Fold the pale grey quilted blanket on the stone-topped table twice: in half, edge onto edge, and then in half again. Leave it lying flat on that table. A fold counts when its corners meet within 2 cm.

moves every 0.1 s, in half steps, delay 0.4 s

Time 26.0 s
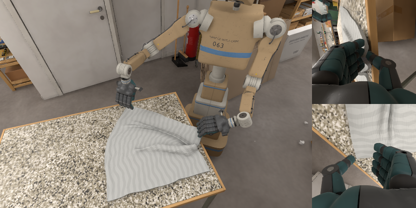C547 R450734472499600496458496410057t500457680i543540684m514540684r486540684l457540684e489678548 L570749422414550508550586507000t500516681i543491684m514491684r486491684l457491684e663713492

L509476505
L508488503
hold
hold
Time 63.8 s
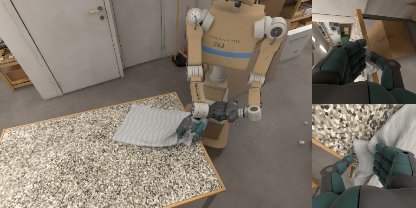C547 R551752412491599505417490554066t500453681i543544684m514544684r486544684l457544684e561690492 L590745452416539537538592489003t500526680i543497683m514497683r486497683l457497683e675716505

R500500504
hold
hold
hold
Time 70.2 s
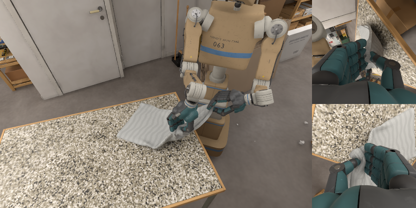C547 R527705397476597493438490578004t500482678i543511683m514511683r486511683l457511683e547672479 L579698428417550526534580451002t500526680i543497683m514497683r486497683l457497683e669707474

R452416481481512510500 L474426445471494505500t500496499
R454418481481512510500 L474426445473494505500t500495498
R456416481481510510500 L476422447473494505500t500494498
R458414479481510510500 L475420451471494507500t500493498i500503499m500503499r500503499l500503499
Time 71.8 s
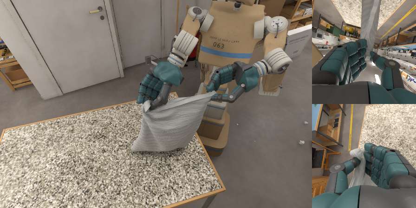C547 R493632376448570451461531587003t500482679i543511683m514511683r486511683l457511683e531640472 L557629389410538479531523408001t500525680i543498683m514498683r486498683l457498683e652669438

R502474504 L504474502492500503500
R502484504498500502500 L504486502
hold
hold
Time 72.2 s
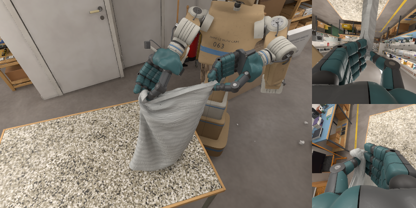C547 R492621375445564446462538584003t500482679i543511683m514511683r486511683l457511683e530636471 L556618388409534476530512405001t500525680i543498683m514498683r486498683l457498683e651664435

L504496504
hold
hold
hold
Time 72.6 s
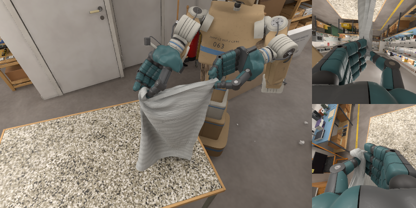C547 R492619375445563445462539584003t500482679i543511683m514511683r486511683l457511683e530635471 L556616388409533475530510405001t500525680i543498683m514498683r486498683l457498683e651662435

hold
hold
hold
hold
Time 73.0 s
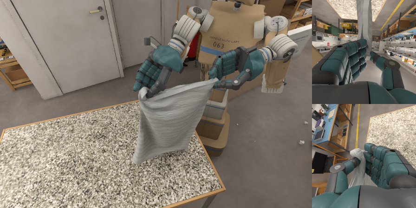C547 R492619375445563445462539584003t500482679i543511683m514511683r486511683l457511683e530635471 L556616388409533475530510405001t500525680i543498683m514498683r486498683l457498683e651662435

hold
hold
hold
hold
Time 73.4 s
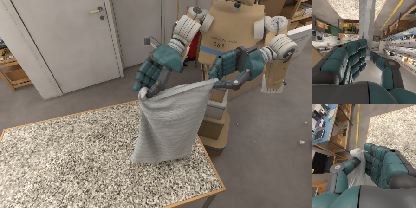C547 R492619375445563445462539584003t500482679i543511683m514511683r486511683l457511683e530635471 L556616388409533475530510405001t500525680i543498683m514498683r486498683l457498683e651662435

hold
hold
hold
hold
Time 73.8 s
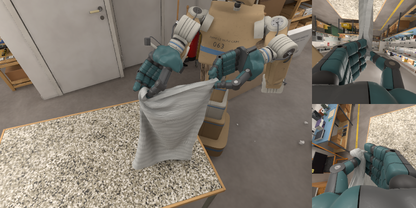C547 R492619375445563445462539584003t500482679i543511683m514511683r486511683l457511683e530635471 L556616388409533475530510405001t500525680i543498683m514498683r486498683l457498683e651662435

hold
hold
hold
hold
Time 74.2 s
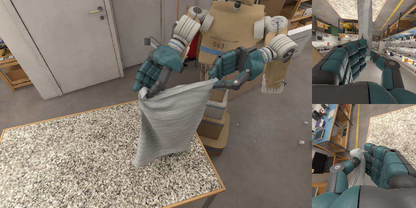C547 R492619375445563445462539584003t500482679i543511683m514511683r486511683l457511683e530635471 L556616388409533475530510405001t500525680i543498683m514498683r486498683l457498683e651662435

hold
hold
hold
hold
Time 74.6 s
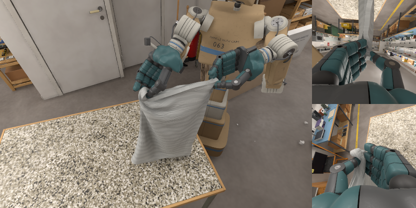C547 R492619375445563445462539584003t500482679i543511683m514511683r486511683l457511683e530635471 L556616388409533475530510405001t500525680i543498683m514498683r486498683l457498683e651662435

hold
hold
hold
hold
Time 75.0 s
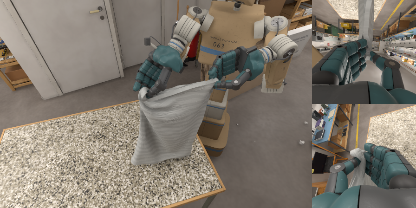C547 R492619375445563445462539584003t500482679i543511683m514511683r486511683l457511683e530635471 L556616388409533475530510405001t500525680i543498683m514498683r486498683l457498683e651662435

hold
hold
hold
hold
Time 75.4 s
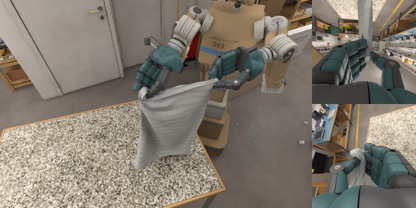C547 R492619375445563445462539584003t500482679i543511683m514511683r486511683l457511683e530635471 L556616388409533475530510405001t500525680i543498683m514498683r486498683l457498683e651662435

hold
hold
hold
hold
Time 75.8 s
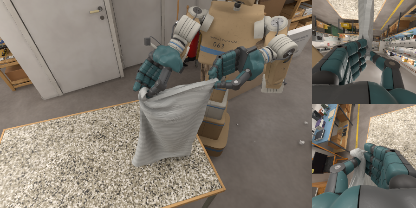C547 R492619375445563445462539584003t500482679i543511683m514511683r486511683l457511683e530635471 L556616388409533475530510405001t500525680i543498683m514498683r486498683l457498683e651662435

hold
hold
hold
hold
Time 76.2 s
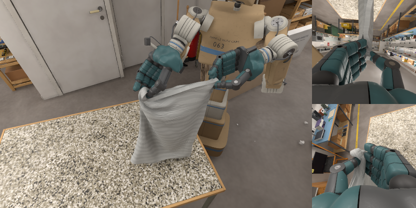C547 R492619375445563445462539584003t500482679i543511683m514511683r486511683l457511683e530635471 L556616388409533475530510405001t500525680i543498683m514498683r486498683l457498683e651662435

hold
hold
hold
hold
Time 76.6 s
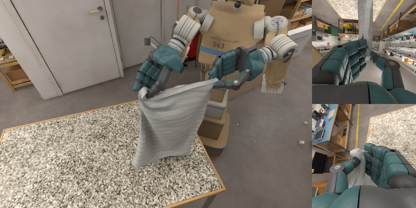C547 R492619375445563445462539584003t500482679i543511683m514511683r486511683l457511683e530635471 L556616388409533475530510405001t500525680i543498683m514498683r486498683l457498683e651662435

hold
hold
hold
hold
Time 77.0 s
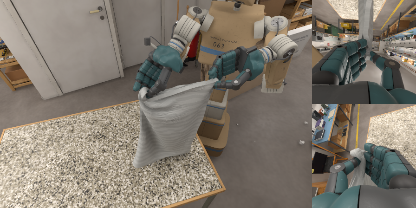C547 R492619375445563445462539584003t500482679i543511683m514511683r486511683l457511683e530635471 L556616388409533475530510405001t500525680i543498683m514498683r486498683l457498683e651662435

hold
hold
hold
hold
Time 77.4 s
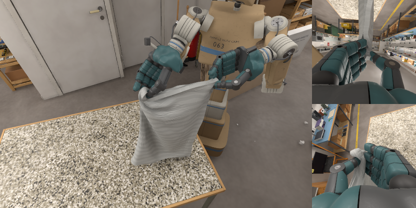C547 R492619375445563445462539584003t500482679i543511683m514511683r486511683l457511683e530635471 L556616388409533475530510405001t500525680i543498683m514498683r486498683l457498683e651662435

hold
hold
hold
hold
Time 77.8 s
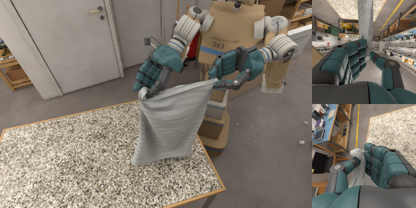C547 R492619375445563445462539584003t500482679i543511683m514511683r486511683l457511683e530635471 L556616388409533475530510405001t500525680i543498683m514498683r486498683l457498683e651662435

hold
R494508519498500496500 L494506519504506496500
R486520539497500492500 L486518537509514495500
R480530556497502490500 L480528552511520491500
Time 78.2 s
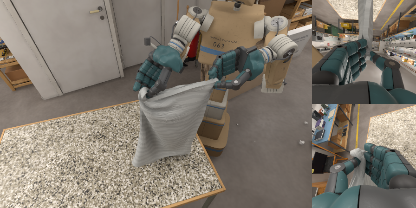C547 R492619375445563445462539584003t500482679i543511683m514511683r486511683l457511683e530635471 L556616388409533475530510405001t500525680i543498683m514498683r486498683l457498683e651662435

R483534566499500488500 L481534562513524489500
R486540573501498488500 L484538571515528488500
R487546577501498490500 L488544571516528486500
R490550575501496492500 L490546569518530486500
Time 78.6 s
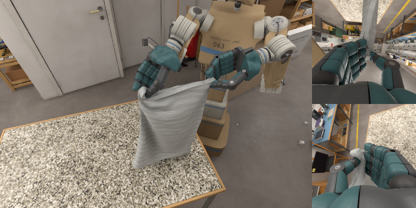C547 R490624382448565444464542583003t500482679i543511683m514511683r486511683l457511683e525642475 L553620394409538485522515404001t500525680i543498683m514498683r486498683l457498683e649663436

R490552573501494494500 L490550567520530486500
R490552571501494494500 L489552563519528488500
R490552569502496496500 L489550563521528490500
R490548567504496498500r500497499 L491546561523528491500
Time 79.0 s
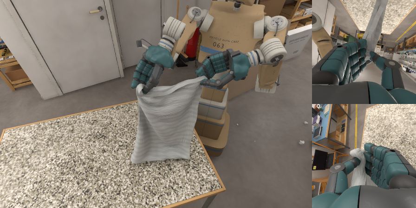C547 R487634398454568443465545582003t500482679i543511683m514511683r486511683l457511683e514655485 L550630410412547509503525403001t500524680i543498684m514498684r486498684l457498684e644665438

R493546566504496500500 L493544560523528493500m500504498
R493540566504496502500t500505498 L492542557523528494500i500504498
R491538563506498503500 L490540557525528495500l500504498
R491536561508498501500 L492538557527526495500
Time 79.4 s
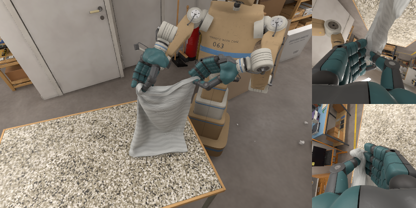C547 R484646412458569442463546581003t500482679i543511683m514511683r486511683l457511683e504666499 L547642424421550535486541410001t500524680i543498684m514497684r486497684l457498684e639669443

R492540557510500501500 L492540553527524497500
R494548552512500499500 L493550545529520495500
R495560544513500495500 L496562538531516493500
R496572538515502492500 L498576532533510492500
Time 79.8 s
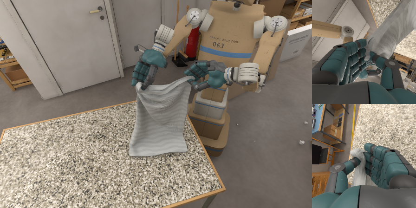C547 R482655426458571443461542582003t500482679i543511683m514511683r486511683l457511683e497672514 L544652437432544559470557424001t500524679i543497684m514497684r486497684l457497684e634672448

R496580534517502488500 L499586528534506488500
R499586528518502486500 L501592524532504485500
R497590524516504486500 L502594516530498485500
R501590510512502485500 L506594503524492483500
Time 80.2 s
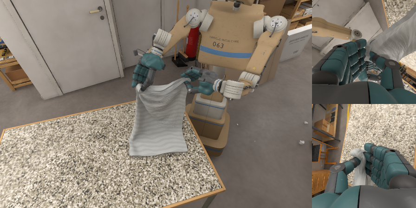C547 R480669436459577450462536585003t500482679i543511683m514511683r486511683l457511683e494677525 L542666446442530576465575443001t500523679i543497684m514497684r486497684l457497684e631677454

R505588494508502483500 L509594489516486480500
R508588487506502483500 L513594477511482477500
R508586481504502486500 L513592471507480475500
R510578469499502488500 L516584462503478476500
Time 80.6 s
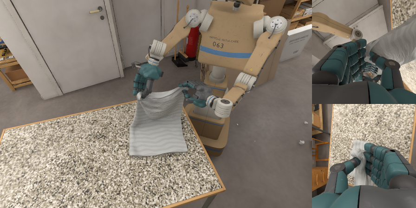C547 R479690440468586460467530590003t500482678i543511683m514511683r486511683l457511683e497684531 L542687449444518581475589462000t500523679i543497684m514497684r486497684l457497684e631684460

R511570457495500489500 L518574448499476476500
R514562447491500491500 L521566436495474475500
R517556441489500493500 L521558434494472477500
R516548443489500495500 L521552438494472479500
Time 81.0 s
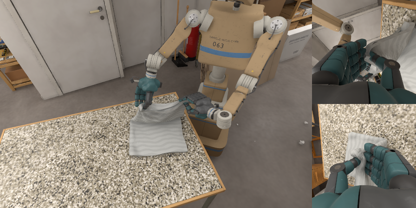C547 R480709435478590463472530591003t500482678i543511683m514511683r486511683l457511683e504691531 L544708442437523574496594467000t500523679i543497684m514497684r486497684l457497684e636687460

R515542451488502497500 L518548446494474481500
R512532461490502499500 L513538455496480485500
R510524469492500499500 L512528467495484489500
R507514477494500499500 L509516477495488491500
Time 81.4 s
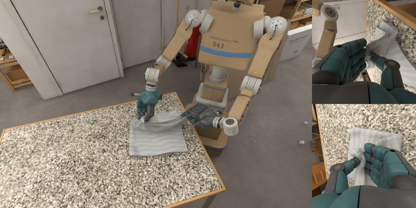C547 R483724422484589458475538589003t500482678i543511683m514511683r486511683l457511683e512695526 L547723427429537560519592466000t500524679i543497683m514497684r486497684l457497683e641687457

R506508487 L508510487498492496500
R505500494 L505502494498496498500t500495499i500502499m500502499r500502499l500502499
Lt500497499i500501499m500501499r500501499l500501499
R502494502498500500500
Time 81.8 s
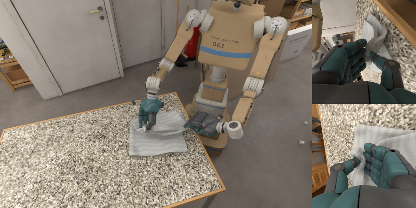C547 R485731415485587453476542587003t500482679i543511683m514511683r486511683l457511683e516697523 L549731419426545550531589466000t500524679i543497683m514497683r486497683l457498683e643687456

L503494506500498500500
hold
hold
hold
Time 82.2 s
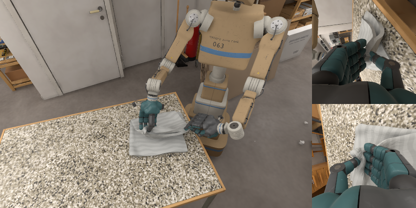C547 R485731414485587452476543587003t500482679i543511683m514511683r486511683l457511683e517697523 L550731417425546548533588466001t500524680i543497684m514497684r486497684l457497683e643687455

L504496502
R504496500
hold
R504494500
hold
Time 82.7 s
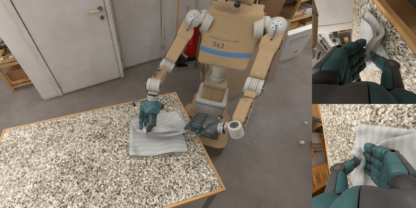C547 R485731414485587452476544587003t500482679i543511683m514511683r486511683l457511683e517697523 L550731418425546548533588467001t500524680i543497683m514497683r486497683l457497683e644688456

hold
hold
hold
hold
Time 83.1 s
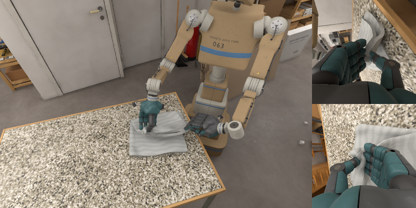C547 R485731414485587452476544587003t500482679i543511683m514511683r486511683l457511683e517697523 L550731418425546548533588467001t500524680i543497683m514497683r486497683l457497683e644688456

R502492500 L502492502
R498480498504498502500 L500480500
R492462495509496507500 L498462500498502502500
R495444491513494510500 L500444498494502501500
R501430488515492510500 L503428494494502501500
R506414481517490510500 L505412491492502501500
R509404475517488510500 L508400485488502501500
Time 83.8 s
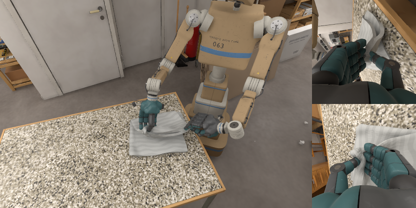C547 R485730414485587453475543587003t500482679i543511683m514511683r486511683l457511683e517696521 L549730417425546548533588467001t500524680i543497683m514497683r486497683l457497683e644687456

R513402469515488512500 L510396479486498500500
R514404465511490511500 L511398475484496502500t500496499i500503499m500503499r500503499l500503499
R514406461507492511500 L509398475482496502500t500497499i500502499m500502499r500502499l500502499
R515408459505492513500 L509398473479494504500
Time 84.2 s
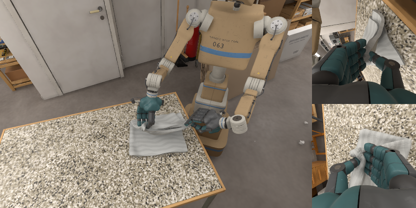C547 R484713410481591463466529589003t500482678i543511683m514511683r486511683l457511683e515685507 L549713415425549546532586460001t500524680i543497683m514497683r486497683l457497683e644686454

R515410457503492512500 L511398471477492504500
R517410456499494512500 L511400471475492505500
R517408458496496514500 L511400471473492507500
R517408460494498513500 L511400471471494507500
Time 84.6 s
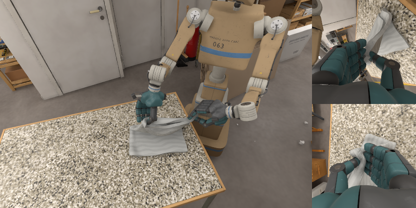C547 R486696403477592468458520588003t500482678i543511683m514511683r486511683l457511683e516675496 L550694409424553538533581452001t500524680i543497683m514497683r486497683l457497683e645683451

R516408462490500513500 L511398471469494507500
R514408463489502511500 L509398473469496509500
R514408465487504511500 L509400475467496510500
R514404467485506510500 L509398477465498510500
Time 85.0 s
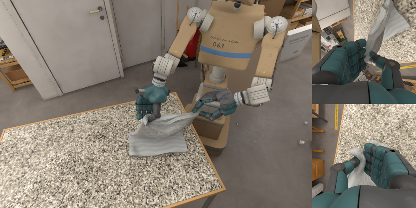C547 R489675391469589467452515586003t500483678i543511683m514511683r486511683l457511683e522659482 L552670401420557520534570438002t500524680i543497683m514497683r486497683l457497683e647675444

R513402473485508510500 L510398479465498510500
R513400477483508510500 L508398481465498510500
R512400483481508508500 L508398485463500510500
R510400487481508508500 L507398489463500508500
